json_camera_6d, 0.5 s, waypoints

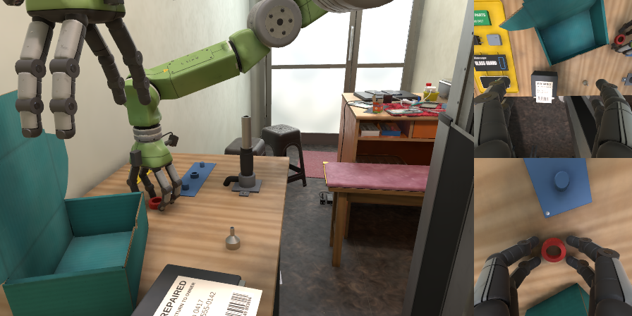R -189 97 761, 3 93 36, 88 15 -45, 40, tips 18 -28 147, 18 28 146, -18 29 146, -18 -29 146. L -158 -58 365, 3 93 36, 23 -36 91, 126, tips 18 74 147, 18 -74 147, -18 -74 147, -18 74 147. Base. Camera 374, -3 -93 -36
{"right": {"position": [-0.189, 0.097, 0.761], "rotation": [0.474, -0.330, 0.817, 0.880, 0.147, -0.451], "gripper": 0.040, "thumb": [0.018, -0.028, 0.147], "index": [0.018, 0.028, 0.146], "middle": [-0.018, 0.029, 0.146], "ring": [-0.018, -0.029, 0.146]}, "left": {"position": [-0.158, -0.058, 0.365], "rotation": [-0.973, -0.051, 0.226, 0.229, -0.357, 0.906], "gripper": 0.126, "thumb": [0.018, 0.074, 0.147], "index": [0.018, -0.074, 0.147], "middle": [-0.018, -0.074, 0.147], "ring": [-0.018, 0.074, 0.147]}, "base": [0.000, 0.000, 0.000]}

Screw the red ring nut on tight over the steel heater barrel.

{"right": {"position": [-0.189, 0.099, 0.761], "rotation": [0.474, -0.328, 0.817, 0.880, 0.149, -0.451], "gripper": 0.036, "thumb": [0.018, -0.027, 0.147], "index": [0.018, 0.026, 0.146], "middle": [-0.018, 0.027, 0.147], "ring": [-0.018, -0.026, 0.146]}, "left": {"position": [-0.157, -0.058, 0.365], "rotation": [-0.973, -0.051, 0.225, 0.229, -0.357, 0.906], "gripper": 0.126, "thumb": [0.018, 0.074, 0.147], "index": [0.018, -0.074, 0.147], "middle": [-0.018, -0.074, 0.147], "ring": [-0.018, 0.074, 0.147]}, "base": [0.000, 0.000, 0.000]}
